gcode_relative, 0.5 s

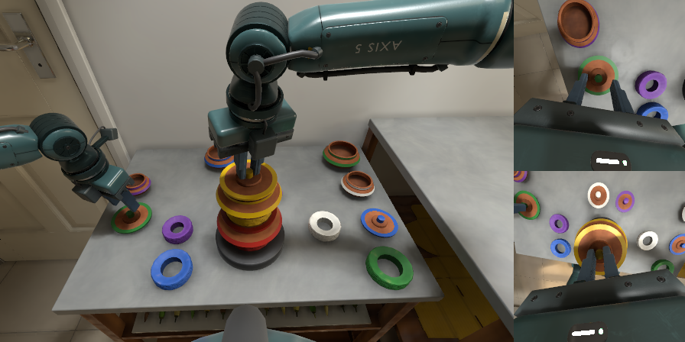R 431 0 212, 19 8 -98, 39 -92 0, 15. L 495 281 63, 19 -8 -98, -38 -92 0, 42. Base. Camera 113 -3 492, 74 -3 -67, -4 -100 0

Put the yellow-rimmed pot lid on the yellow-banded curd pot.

T1 G91 G1 X0.2 Y0.1 Z-6.5 A0.0 B0.0 C0.0 S34.0
